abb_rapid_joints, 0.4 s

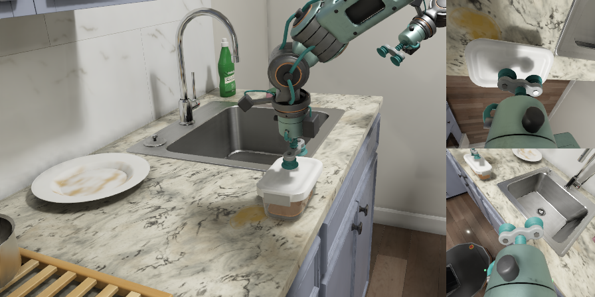R joints 142 66 61 141 39 5 101, 459 -175 1124, 60 57 -55, 80 -48 37, 40. L joints 142 21 11 97 18 -46 158, 567 292 1010, 1 -19 -98, -8 -98 19, 40. Torso joints 647. Camera 333 1026 1340, 44 -82 -37, -89 -45 -7
T_ROB_R: MoveAbsJ [142.4,65.5,60.9,141.3,39.2,4.8,101.4], vmax, fine, tool0;
T_ROB_R: g_MoveTo 40.0;
T_ROB_L: MoveAbsJ [142.1,21.0,11.1,96.6,17.9,-45.6,158.4], vmax, fine, tool0;
T_ROB_L: g_MoveTo 40.0;
Set_torso [646.9];

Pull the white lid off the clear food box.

T_ROB_R: MoveAbsJ [142.3,65.0,60.8,140.9,39.4,4.8,102.4], vmax, fine, tool0;
T_ROB_L: MoveAbsJ [135.4,39.6,17.2,82.6,4.5,-70.3,146.7], vmax, fine, tool0;
